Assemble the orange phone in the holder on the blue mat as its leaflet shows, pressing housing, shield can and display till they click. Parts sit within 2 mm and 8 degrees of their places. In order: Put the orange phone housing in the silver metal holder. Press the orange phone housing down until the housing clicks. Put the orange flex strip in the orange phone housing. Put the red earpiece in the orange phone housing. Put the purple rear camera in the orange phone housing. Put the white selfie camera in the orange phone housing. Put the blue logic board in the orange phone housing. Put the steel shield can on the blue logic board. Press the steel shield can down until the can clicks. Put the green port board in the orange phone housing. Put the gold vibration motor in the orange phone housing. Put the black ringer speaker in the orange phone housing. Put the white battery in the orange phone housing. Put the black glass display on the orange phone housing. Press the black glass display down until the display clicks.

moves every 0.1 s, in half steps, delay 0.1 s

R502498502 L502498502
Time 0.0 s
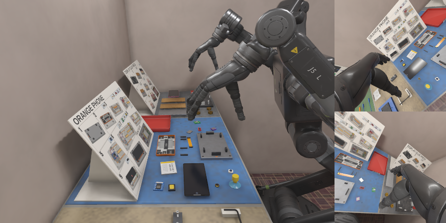C522 R542547490500600500404500529096t515488623i521606624m504606625r487607622l472604602e591509558 L529553371500600500596500471096t515512623i521394624m504394625r487393622l472396602e603559343

B499504501
B495514502
L502498498 B490527504
B485539506
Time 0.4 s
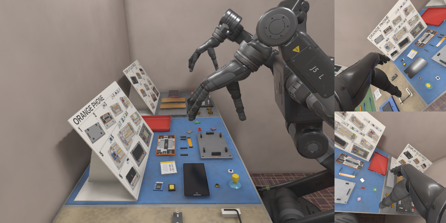C522 R541547485500600499404501529096t515488623i521606624m504606625r487607622l472604602e590509552 L530553366500600499596499471096t515512623i521394624m504394625r487393622l472396602e604559337

B481548508
B480552508
B481551508
B484544507
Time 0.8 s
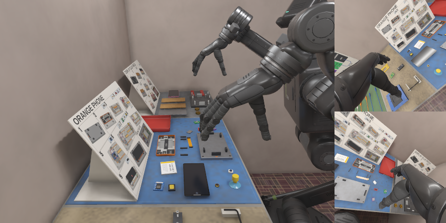C522 R543547461500600500404500526096t515488623i521606624m504606625r487607622l472604602e590509534 L534553342500600500596500473096t515512623i521394624m504394625r487393622l472396602e608559320

B487534506
B492522503
hold
hold
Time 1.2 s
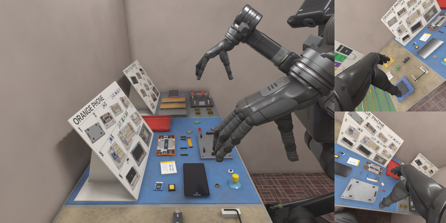C522 R544547447500600500403500525096t515488623i521606624m504606625r487607622l472604602e590509518 L537553327500600501597500475096t515512623i521394624m504394625r487393622l472396602e611559303

hold
hold
hold
hold
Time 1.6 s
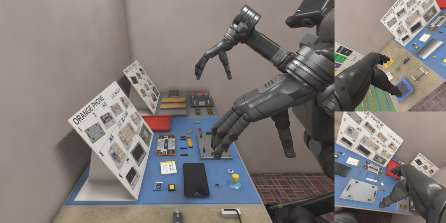C522 R544547448500600500403500525096t515488623i521606624m504606625r487607622l472604602e590509518 L536553329500600500597500475096t515512623i521394624m504394625r487393622l472396602e611559303

hold
hold
R502498504 L502496504
hold
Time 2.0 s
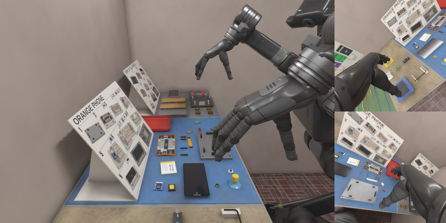C522 R544547447500600500403500525096t515488623i521606624m504606625r487607622l472604602e590509517 L536553328500600500597500475096t515512623i521394624m504394625r487393622l472396602e611559303

L500500502
L498500506500502500500
L497502512500504500500
L495502516500506500500
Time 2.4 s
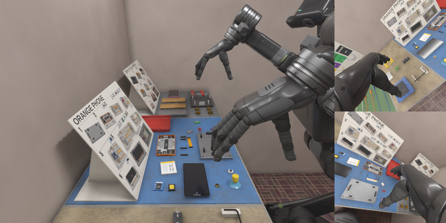C522 R544547447500600500403500525096t515488623i521606624m504606625r487607622l472604602e590509517 L536554329500600500597500474096t515512623i521394624m504394625r487393622l472396602e611559303

L493506520500506500500e494504502
Re498502498 L493506524500506502500e490508502
L491508528500508502500e488506505
L490506533500510502500e490502504
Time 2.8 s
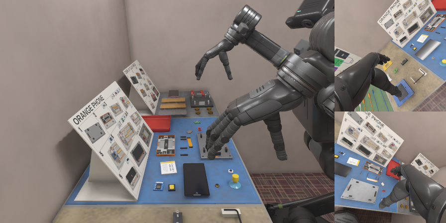C522 R544547447500600500403500525096t515488623i521606624m504606625r487607622l472604602e590510517 L534555333500600500595500470096t515512623i521394624m504394625r487393622l472396602e609560304

L490510535500512500500e488500505
L490508539500512502500e488502505
L490510541500512502500e488502505
L490512545498514502500e486502507
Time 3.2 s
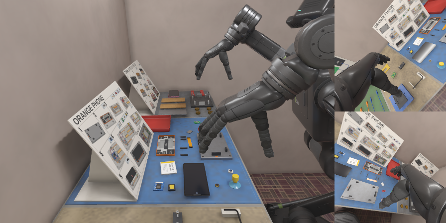C522 R544547447500600500403500525096t515488623i521606624m504606625r487607622l472604602e590509517 L531558341499600500592501461096t515512623i521394624m504394625r487393622l472396602e606560304

L490510545498514502500e486500507
L490510549498516502500e486498507
L494510548498516502500e488496507
L496512548498516502500e488496507
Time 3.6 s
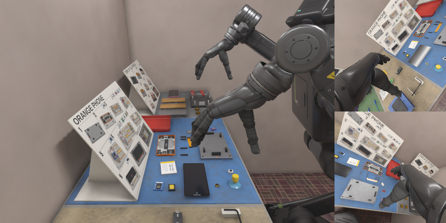C522 R544547447500600500403500525096t515488623i521606624m504606625r487607622l472604602e590509517 L529560348498600499588501453096t515512623i521394624m504394625r487393622l472396602e603559305

L498510548498514502500e490494504
L498512546498514502500e490492502
L500512546498514502500e492490502
L504514544498514500500e494488500
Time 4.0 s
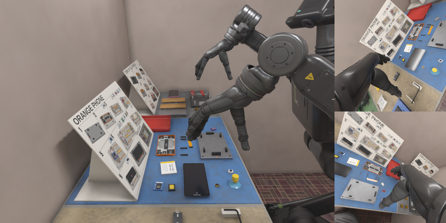C522 R544547447500600500403500525096t515488623i521606624m504606625r487607622l472604602e590509517 L528563357497600497583501444096t515512623i521394624m504394625r487393622l472396602e601557306

L506514542498514500500e496486500
L508514538498512500500e498488500
L510514534498512500500e498494502
L511516531498510500500e498496500
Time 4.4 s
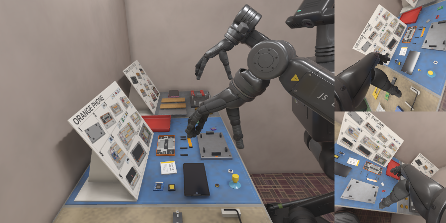C522 R544547447500600500403500525096t515488623i521606624m504606625r487607622l472604602e590509517 L529566365497600496577500437096t515512623i521394624m504394625r487393622l472396602e600554306

L511516529498510500500e502496500
L513516525498508500500e502500500
L515516521500508500500e502506500
L515518519500508500500e502512500
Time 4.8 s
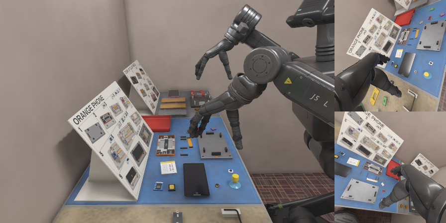C522 R544547447500600500403500525096t515488623i521606624m504606625r487607622l472604602e590509517 L531570371496600495573499432096t515512623i521394624m504394625r487393622l472396602e599552306

L515516517500506498500e504510498
L517518515502506498500e504514498
L517516513e504516498
L515514511502504498500
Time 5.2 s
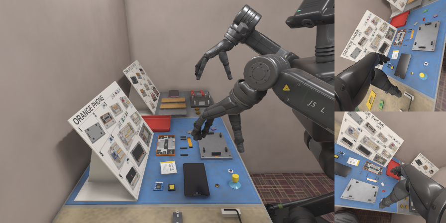C522 R544547447500600500403500525096t515488623i521606624m504606625r487607622l472604602e590509517 L534574374497600496570499428096t515512623i521394624m504394625r487393622l472396602e600554306

L514514509502504498500
L514514509502504498500
L514514509502502498500
L512510509504502498500
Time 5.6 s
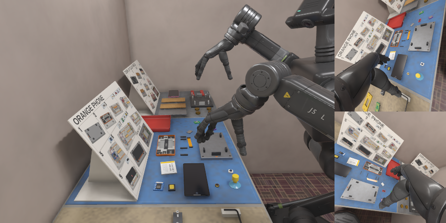C522 R544547447500600500403500525096t515488623i521606624m504606625r487607622l472604602e590509517 L536578376498600497568499427096t515512623i521394624m504394625r487393622l472396602e601557306

L512508507
L510508506
L510506506502500500500
L508504506502502498500e498528504
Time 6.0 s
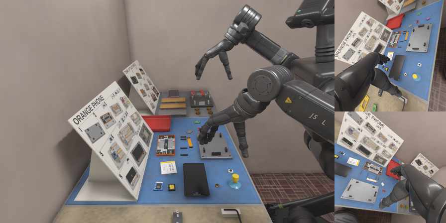C522 R544547447500600500403500525096t515488623i521606624m504606625r487607622l472604602e590509517 L538580377499600499568499426096t515512623i521394624m504394625r487393622l472396602e602559305

L506504504502502498500e473576517
L504500504
hold
L502498506
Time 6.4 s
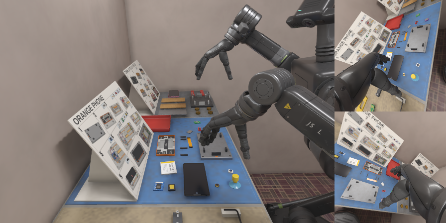C522 R544547447500600500403500525096t515488623i521606624m504606625r487607622l472604602e590509517 L539581377500600500567500426096t515512623i521394624m504394625r487393622l472396602e599568307

L502498502
hold
hold
hold
hold
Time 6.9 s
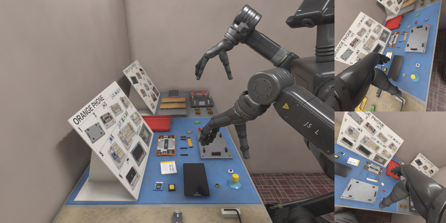C522 R544547447500600500403500525096t515488623i521606624m504606625r487607622l472604602e590509517 L539581377500600500567500426096t515512623i521394624m504394625r487393622l472396602e598569307

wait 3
L504496502
hold
L504496504
hold
L502496502
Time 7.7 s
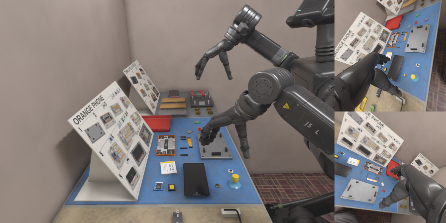C522 R544547447500600500403500525096t515488623i521606624m504606625r487607622l472604602e590509517 L539581377500600500567500426096t515512623i521394624m504394625r487393622l472396602e598569307

hold
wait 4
Li499500500m500504500
Li498500500m500524497r500516501l500505502
Li496500500m501551480r500543492l502529507
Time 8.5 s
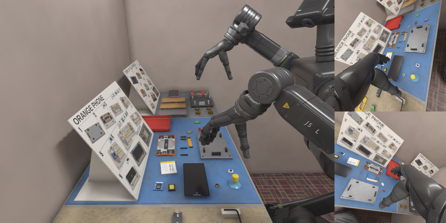C522 R544547447500600500403500525096t515488623i521606624m504606625r487607622l472604602e590509517 L539581377500600500567500426096t515512623i521394624m504396625r487393622l472396602e598569307

Li495500500m502555456r502563465l506558492
Lm502535456r503549448l507559464
Lm501513472r502524457l505535455
Lr501504479l501509465
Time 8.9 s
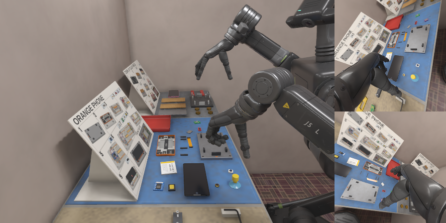C522 R544547447500600500403500525096t515488623i521606624m504606625r487607622l472604602e590509517 L539581377500600500567500426072t515512623i516396624m506454582r490460581l479460584e598569307

Lm500502495
Lr500500498
Lr500499496l501499498
R506502496496500498500 Lm500500499r500500498
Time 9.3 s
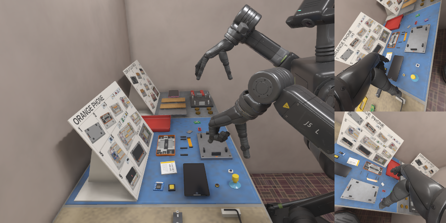C522 R544547447500600500403500525096t515488623i521606624m504606625r487607622l472604602e590509517 L539581378500600500567500426071t515512623i515396624m506457575r490461569l478462561e598569307

R508506490488502495500e498502500 Lr500500498
R511508483482504491500e500502504 Lr500500499
R515510477475506489500e500502504
R523512469469508485500e498506506
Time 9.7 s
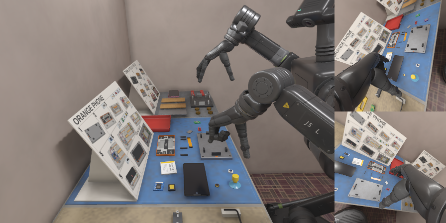C522 R545548444505600491404507527096t515488623i521606624m504606625r487607622l472604602e590510518 L539581377500600500567500426071t515512623i515396624m506457574r490460567l479461560e598569307

R526512463461512480500e498508510
R532508456455516474500e499510514
R536504450449520470500e499510512
R539496444442524465500e501510516
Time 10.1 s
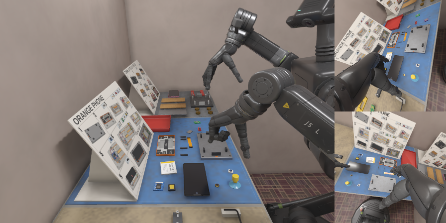C522 R551551435517592464409529530096t515488623i521606624m504606625r487607622l472604602e590511520 L539580377500600500567500426071t515512623i515396624m506457574r490460566l479461560e598569307

R541488444440528457500e499514518
R541476442436534449500e499516520
R539464442433538441500e501516522
R534450446431544431500e499520522
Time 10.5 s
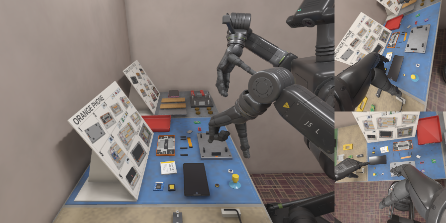C522 R559547421529560425431567527096t515488623i521606624m504606625r487607622l472604602e590513524 L539581377500600500567500426071t515512623i515396624m506457574r490460566l479461560e598569307

R524434451430548423500e499522524
R512422461430552413500e501520524
R497414472431556405500e503520526
R479410487431556395500e505520528
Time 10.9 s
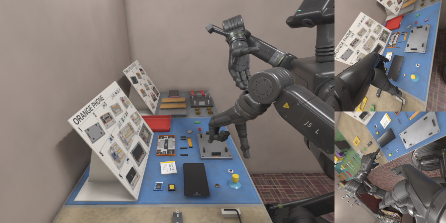C522 R563532411516504401485599501096t515488623i521606624m504606625r487607622l472604602e590517528 L539581377500600500567500426071t515512623i515396624m506457574r490460566l479461560e598569307

R462412502431556387500e505522528
R443420521432556379500e501528526
R428432535432554373500e501530526
R414448542430552367500e499528520
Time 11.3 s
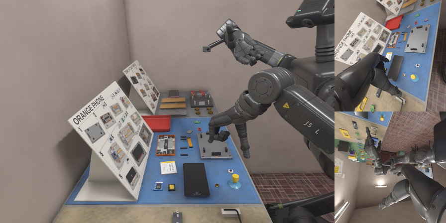C522 R551514412462467413549572451096t515488623i521606624m504606625r487607622l472604602e591521534 L539580377500600500567500426071t515512623i515396624m506457574r490460566l479461560e598569307

R410472538430548373500
R413494526434544383500
R419520518439542391500
R427542515445540394500
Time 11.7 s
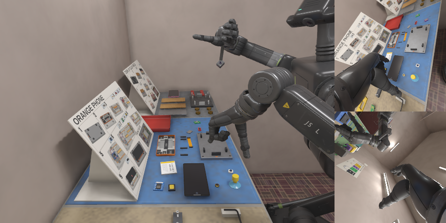C522 R529511420414494449551481416096t515488623i521606624m504606625r487607622l472604602e589528536 L539581378500600500567500426071t515512623i515396624m506457574r490460566l479461560e598569307

R435564519449540394500
R447584523453542394500e473542481
R463600522457542396500
R479612521463542400500
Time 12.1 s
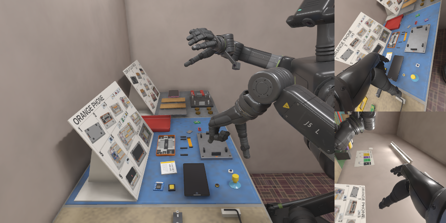C522 R518526424415540466502438422096t515488623i521606624m504606625r487607622l472604602e585533533 L539581377500600500567500426071t515512623i515396624m506457574r490460566l479461560e598569307

R497614522471542405500
R511612527478544413500e483534483
R518600539487544427500e487534489
R519586553493544440500e492532494
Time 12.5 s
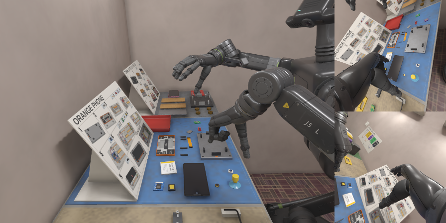C522 R519551429446580475441443443096t515488623i521606624m504606625r487607622l472604602e581541530 L539580377500600500567500426071t515512623i515396624m506457574r490460566l479461560e598569307

R519572561498544452500e496526500
R523562563500544458500e498526502
R527556561504540462500e498524502
R529548557504536466500e500520504
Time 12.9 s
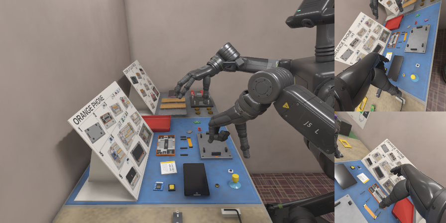C522 R523566441470594486412467466096t515488623i521606624m504606625r487607622l472604602e581548531 L539580378500600500567500426071t515512623i515396624m506457574r490460566l479461560e598569307

R529544553507534470500e498520502
R530536549507532476500e500516502 L502496502
R530532543507528478500e500514502
R528526539505524482500e500514500
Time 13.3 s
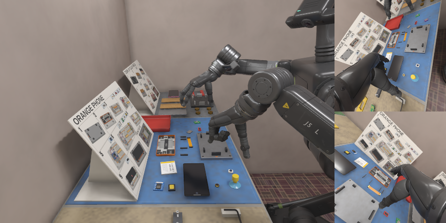C522 R530576453489599495401489490096t515488623i521606624m504606625r487607622l472604602e581553532 L539580378500600500567500426071t515512623i515396624m506457574r490460566l479461560e598569307

R524522533505520484500e500514500
R519516527505516488500e498510498
R517510521504512490500e500506500
R513508515504508494500e498506498
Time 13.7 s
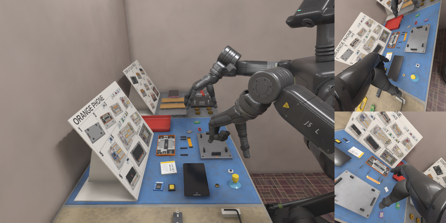C522 R534580458497600499400497500096t515488623i521606624m504606625r487607622l472604602e581555532 L539581378500600500567500426071t515512623i515396624m506457574r490460566l479461560e598569307

R508500510502506496500
hold
hold
hold
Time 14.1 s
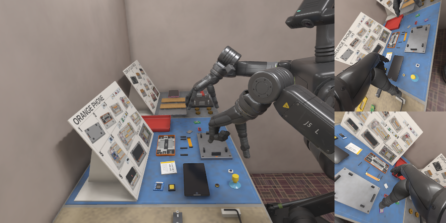C522 R535581459500600500400500504096t515488623i521606624m504606625r487607622l472604602e581556532 L539580378500600500567500426071t515512623i515396624m506457574r490460566l479461560e598569307

hold
hold
R504498502
R504496502
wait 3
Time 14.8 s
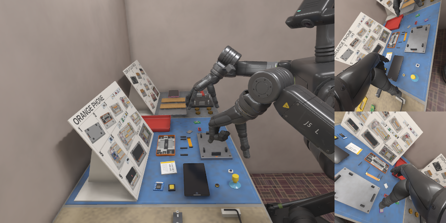C522 R536580459500600500400500504096t515488623i521606624m504606625r487607622l472604602e581555532 L539580378500600500567500426071t515512623i515396624m506457574r490460566l479461560e598569307

hold
Rr500499500
Ri501500500m501500500r500480501l501492504
Ri502500500m502500500r501448487l503463506
Rr502437457l507439486
Ri502500500r502456447l507445457
Rr502484460l505472453
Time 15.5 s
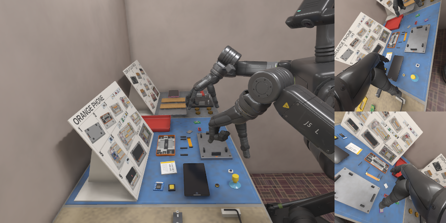C522 R536580459500600500400500504096t515488623i523605624m506606625r488556608l474567608e581555532 L539580378500600500567500426071t515512623i515396624m506457574r490460566l479461560e598569307

Rr501498486
Rr500500498
R500498502t500502501i500494501m500497500r500501497l500501497 Lt500497501i500503501
R486500497t500505501i500492501m500495500 Lt500492501i500508501
